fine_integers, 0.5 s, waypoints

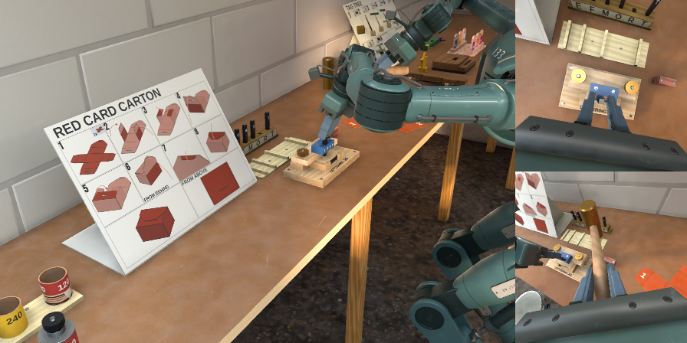R 432 -33 200, 66 34 -67, 46 -89 0, 23. L 473 174 103, 37 -4 -93, -12 -99 0, 22. Base. Camera 38 1268 613, 45 -76 -47, -87 -49 -4
43182,-3307,20017,-26316,-6404,-11740,2289,47349,17352,10336,30596,-1896,5925,2243,0,0,0

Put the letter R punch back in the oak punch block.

43163,-3315,20297,-26139,-6362,-12036,0,47349,17349,10441,30594,-1895,5938,743,-2,-4,-1
